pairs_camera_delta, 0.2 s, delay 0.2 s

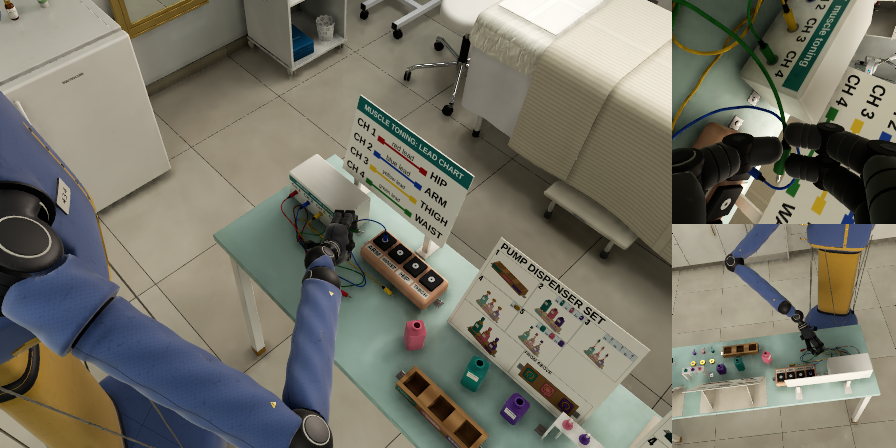R 39 15 1722, 30 -29 91, -2 -95 -30, 1, tips 0 -13 159, 15 9 160, -15 11 161. Base. Camera 2337, 0 -60 -80

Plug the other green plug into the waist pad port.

position x=+51 y=+4 z=-11 rotation rx=+17.4 ry=-6.8 rz=+22.0 grip=-1 thumb thumb_x=+0 thumb_y=+18 thumb_z=-12 index index_x=+0 index_y=-14 index_z=-8 middle middle_x=+0 middle_y=-16 middle_z=-9 | base forward=+0 left=+0 turn_left=+0.0
